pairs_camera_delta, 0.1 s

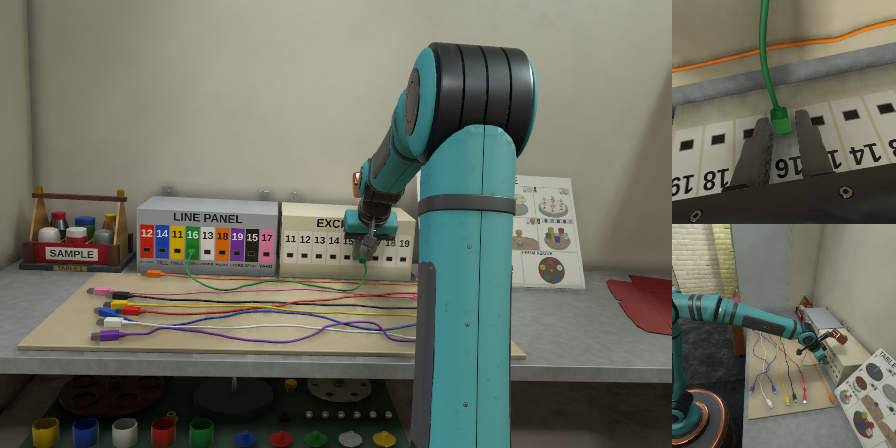R 60 68 1296, -14 69 71, -99 -4 -16, 22. Camera 381, 6 -98 -19

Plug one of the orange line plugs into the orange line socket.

position x=-22 y=-17 z=-24 rotation rx=+0.6 ry=-9.2 rz=-1.8
